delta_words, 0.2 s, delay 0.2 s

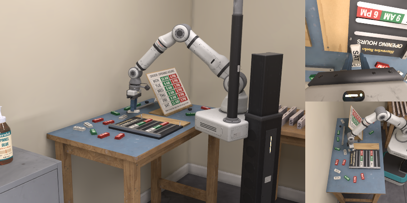R -115 598 2270, -6 100 -1, -37 -3 -93, 23. Base. Camera 669, 0 24 97, 100 0 0

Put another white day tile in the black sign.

R right 119 up 4 near 47 tipaway 3 cw 45 tipright 3 close 23 B500500500
